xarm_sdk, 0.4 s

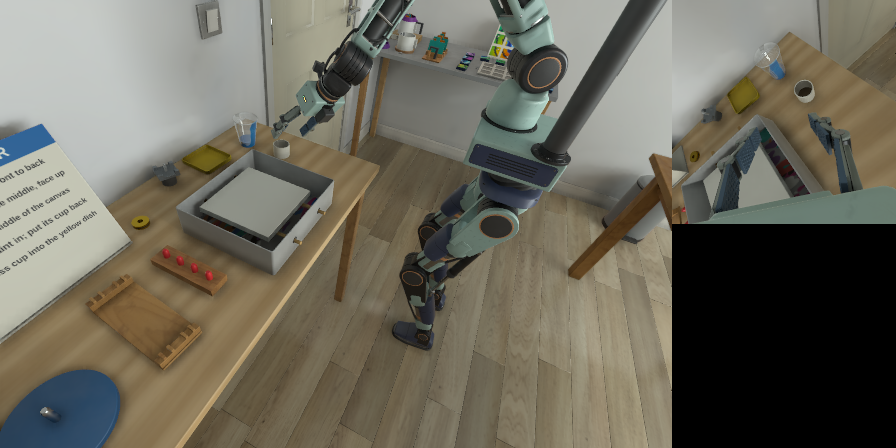R 555 282 158, 59 -8 -80, -41 -89 -21, 84. Base. Camera 107 1002 641, 26 -66 -70, -89 -44 9
arm.set_servo_cartesian([554.8, 282.5, 157.7, -165.2, -33.9, -33.1])
arm.set_gripper_position(518)
base.move(0.0, 0.0, 0.0)

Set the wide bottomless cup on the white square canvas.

arm.set_servo_cartesian([576.5, 231.5, 155.9, -172.7, -41.4, -14.4])
base.move(0.0, -0.1, 0.0)
